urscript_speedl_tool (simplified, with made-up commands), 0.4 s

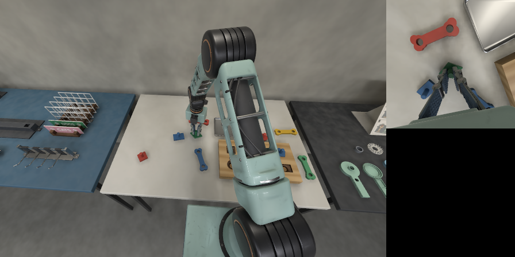R 18 715 533, 1 100 0, 95 -1 -31, 15. Base. Camera 751, 0 79 61, 100 0 0

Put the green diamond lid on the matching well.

speedl(in_tool([-0.005, 0.124, -0.114, 0.00, 0.01, -0.10]), a=5)
rq_move(233)
set_base([0.000, 0.000, 0.000])
